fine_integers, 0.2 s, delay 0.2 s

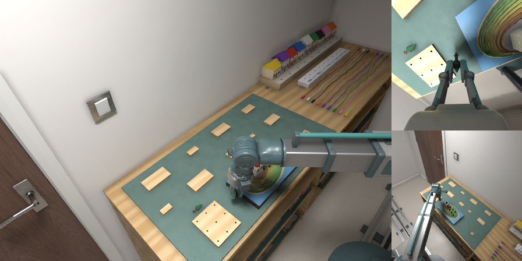R 557 423 914, 9 2 -100, -48 -88 -6, 15. Base. Camera 247 843 1696, 56 -48 -68, -69 -72 -7
55669,42308,91375,-30020,7682,-1300,1486,0,0,0

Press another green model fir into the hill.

56074,35789,100442,-24007,11322,3523,15,-2,-5,-1
